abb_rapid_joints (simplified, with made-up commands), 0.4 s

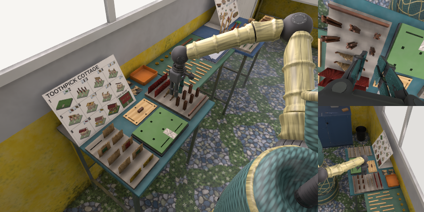R joints 139 50 35 111 -66 -68 36, 680 -333 123, 0 0 -100, -10 100 0, 32. Torso joints 510. Camera 193 370 890, 45 -52 -72, -74 -68 3
MoveAbsJ [138.9,50.2,34.7,111.4,-66.5,-68.3,36.4], v10, fine, tool0;
g_MoveTo 31.6;
Set_torso [510.0];

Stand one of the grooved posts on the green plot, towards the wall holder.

MoveAbsJ [138.7,50.2,34.5,111.7,-66.8,-67.8,36.7], v10, fine, tool0;
